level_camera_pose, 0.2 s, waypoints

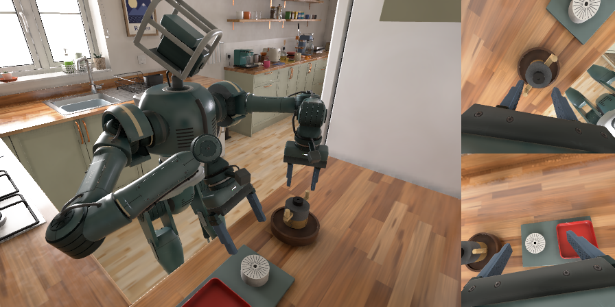R 39 425 429, 44 84 -32, -59 0 -81, 110. L 205 422 615, 0 100 -1, -95 0 30, 56. Base. Camera 596, 0 47 88, 100 0 0
R510606357544584468441500419110 L551606404500600499405500530056 B500500500

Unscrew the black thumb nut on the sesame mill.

R510606357545584468442501419110 L551612403500600499405501530044
